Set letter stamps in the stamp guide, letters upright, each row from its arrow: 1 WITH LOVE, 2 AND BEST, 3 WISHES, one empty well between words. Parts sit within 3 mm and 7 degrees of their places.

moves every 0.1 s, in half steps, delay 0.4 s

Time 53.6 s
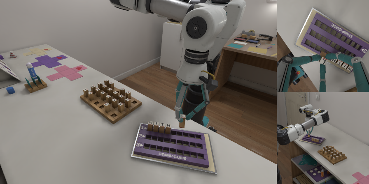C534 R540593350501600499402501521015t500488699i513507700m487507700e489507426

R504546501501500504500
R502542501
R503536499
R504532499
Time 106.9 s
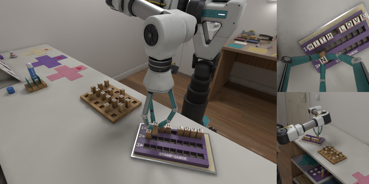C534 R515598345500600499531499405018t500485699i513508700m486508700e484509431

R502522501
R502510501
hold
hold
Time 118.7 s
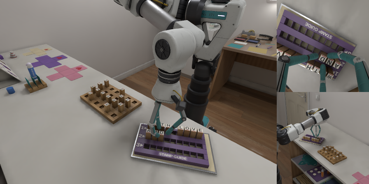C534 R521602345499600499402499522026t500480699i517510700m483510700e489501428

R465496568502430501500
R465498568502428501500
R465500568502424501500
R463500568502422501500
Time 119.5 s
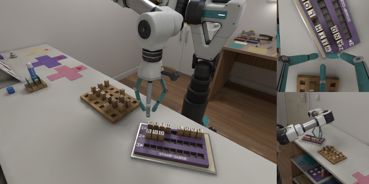C534 R509597365499600499413499451026t500480699i517510700m483510700e474500449

R464498566502416501500e473506571
R465498568502416501500
R465498568502416501500
R465498568502418501500
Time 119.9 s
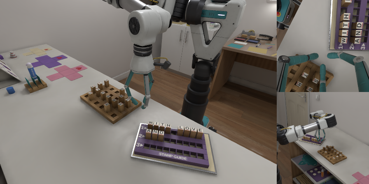C534 R502597376499600499445499417026t500480699i517510700m483510700e468502460

R463498568502420501500
R463498568502422501500e483516577
R463498568502426501500e487512580
R463498568502428501500
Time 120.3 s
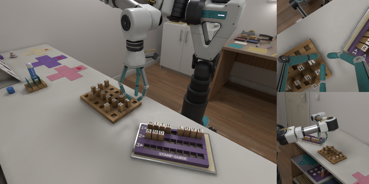C534 R496597388499600499490499400026t500480699i517510700m483510700e464504473

R464500566500434500500
R466504566500438500500
R468512561502444501500
R472524554502452501500
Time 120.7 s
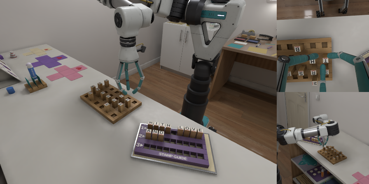C534 R490597398499600499529500404026t500480699i517510700m483510700e461506483

R482526538502466501500
hold
R499506508
hold
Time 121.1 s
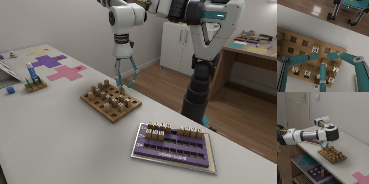C534 R483599410500600499565499424026t500480699i517510700m483510700e460511499

R502498501
R502498501500500500500
hold
hold
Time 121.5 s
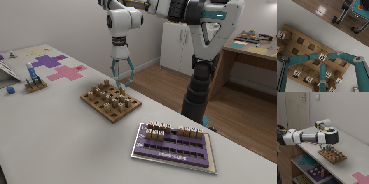C534 R481602413500600500573500432026t500480699i517510700m483510700e460512501

R502508501
R502518501
R502524501
R503524499e499504497
R504516499e500500500
hold
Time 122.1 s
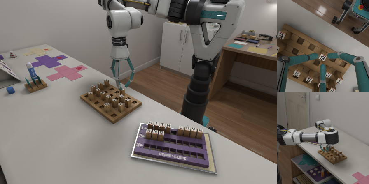C534 R481603413500600500573500432026t500480699i517510700m483510700e460513501

hold
hold
R502498501
hold
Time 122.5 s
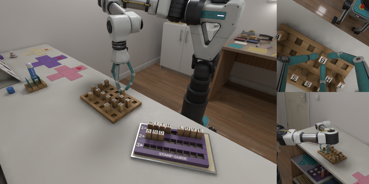C534 R481606413500600500573500432026t500480699i517510700m483510700e460513500

Rt500505500i495497500m504497500
hold
Rt500505500i495497500m505498500
Rt500505500i499500500m501500500
Rt500503499i495497498m505498498
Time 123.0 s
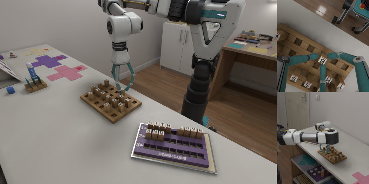C534 R481607413500600500573500432026t500480699i517510700m483510700e460513500

Rt500503498i492496497m507496497
R502482501500502500500t500501499
R502456501500504500500
R506430496500514500500i493498498m506498498
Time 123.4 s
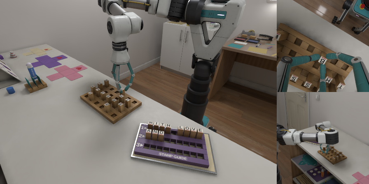C534 R481607413500600500573500432018t500487700i514508700m486508700e460513500

R512416489500530500500i493499498
R523424472502546501500t500503499
R536444451502558501500
R549466434502564501500e506462428
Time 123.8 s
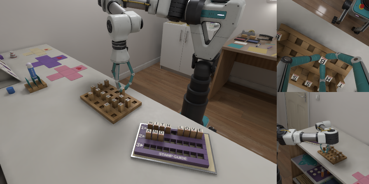C534 R481603414500600500572500431017t500486699i513506700m486507699e460511501

R554482426500570500500t500502500
R556492424500574500500
R557496423498578499500m507499498
R559498423498582499500e519480411
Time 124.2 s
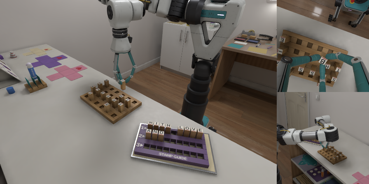C534 R484593410500600500555500417016t500487699i513507700m486507699e461507497

R559498423498584499500e523480411
R559498423500586500500e526478414
R559498423500588500500e530480415
R557498423498590499500
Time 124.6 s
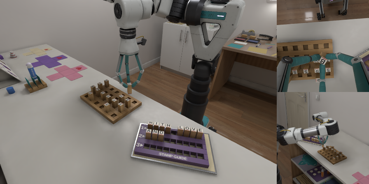C534 R494591396500600500511500401016t500487699i513507700m486507699e463501478

R557498423498590499500
R557498423498588499500
R557498423500588500500e545484420
R557498423500586500500e550486418
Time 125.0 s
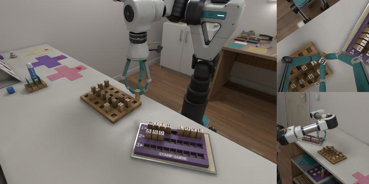C534 R503591383500600501462501407016t500487699i513507700m486507699e469497462

R559496423499584502500
R559496423497580501500
R559498423497578501500
R557500423498572499500
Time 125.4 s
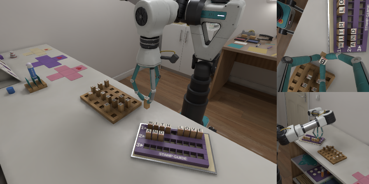C534 R511591371500600501426501433016t500487699i513507700m486507699e474495452

R557504423500568500500e564502427
R556508426500560500500
R551512433499552502500t500501499
R539512448497540501500
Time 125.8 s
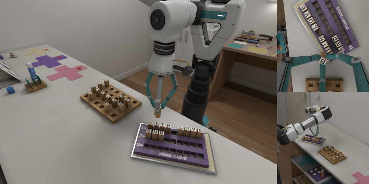C534 R520591358500600501403500475016t500487699i513507700m486507699e484493438

R523508470
R510502489498510499500
hold
R502498501
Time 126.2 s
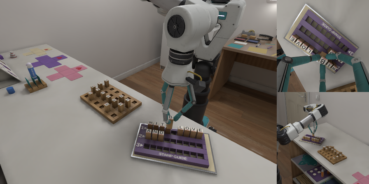C534 R530592344500600501401500514016t500487699i513507700m486507699e496495424

hold
R504500501
R506510502499498504500
R506522500497498508500m507499498
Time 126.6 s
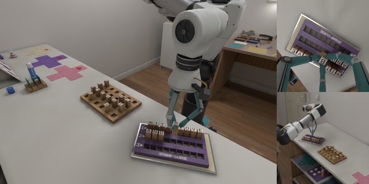C534 R532593342500600500402500521017t500486699i513507700m486507699e497495423

R506538500
R506546500t500501500
R504546499
R504540501e504518489
R504536501
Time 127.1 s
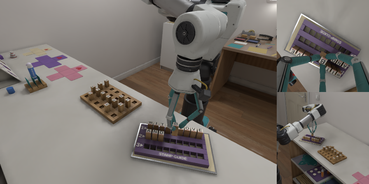C534 R532596342498600500402498521017t500486699i513507700m486507699e498496422

R504530501
R502522501
hold
hold
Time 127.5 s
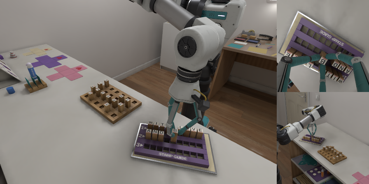C534 R532603341497600499402497521017t500486699i513507700m486507699e498499421

hold
Ri495499499m505499499
Rt500501500i498500500m502500500
Rt500499500i501500500m499500500
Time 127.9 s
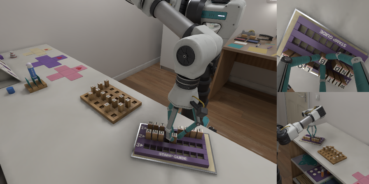C534 R532607341497600499402497520017t500486699i513507700m486507699e498500420

Rt500498500i501501500m499501500
Rt500497500i501501500m498501500
Rt500497500i502501500
Rt500497500i502501500m498501500
Ri502501499
R502494501t500498501m499501500
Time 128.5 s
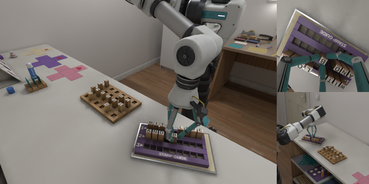C534 R532607341497600499402498520020t500485699i515508700m485508700e498501420

R501472503500498500500i501501500
R497450508500492500500t500499500
R482440528502480501500
R462448552502466501500
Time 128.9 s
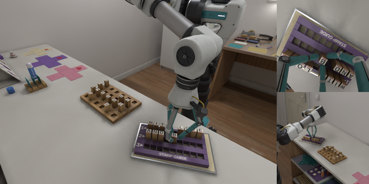C534 R532607341497600499402498520025t500482699i517509700m483509700e498500420

R444466574502454501500e437478569
R434482585502444501500e429484581
R431494592502438501500e428494585
R431498592504434501500e429504587
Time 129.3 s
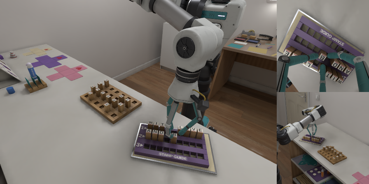C534 R530600344497600499401497514027t500480699i518510700m483510700e495496425

R431498592504432499500e432508591
R430498590504428499500e437508594
R430498590504424499500
R431498592502422501500
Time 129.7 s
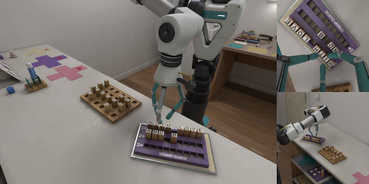C534 R519597358497600499402497482027t500480699i518510700m483510700e482494439

R431498592502420501500
R431498592502418501500
R430498590504418501500e461522605
R430498590504418501500e468516608
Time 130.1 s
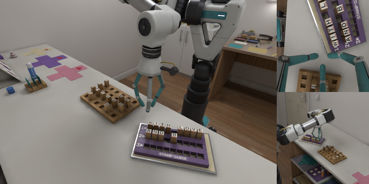C534 R507597373498600499418498443027t500480699i518510700m483510700e472496456

R432498591504418501500
R432498591503418499500
R431498592503418499500
R430498590503420499500
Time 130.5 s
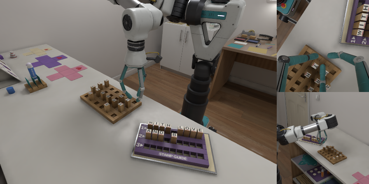C534 R495597388498600499453498412027t500480699i518510700m483510700e465499474

R431498592502422501500e494532612
R432498591502424501500e501528606
R431498592502428501500
R432498591502432501500
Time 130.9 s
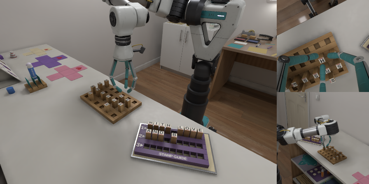C534 R485597402499600499492499400027t500480699i518510700m483510700e462502488

R432500591502436501500
R436506586502442501500
R448518571502450501500
R462528552502460501500
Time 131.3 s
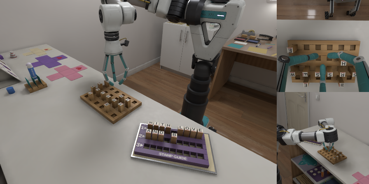C534 R471597419500600499540499408027t500480699i518510700m483510700e462509512

R479522531501474503500
R491512514
hold
hold
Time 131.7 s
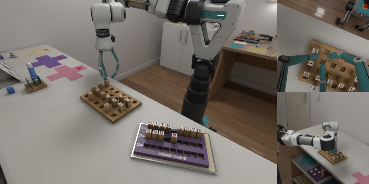C534 R461598431501600499565499424027t500480699i518510700m483510700e464515523

hold
hold
R504508499
R504518499
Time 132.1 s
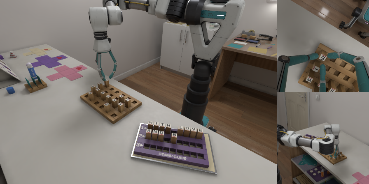C534 R458602435500600500573500432027t500480699i518510700m483510700e465517526

R504526499
R503524499
R503516499
hold
hold
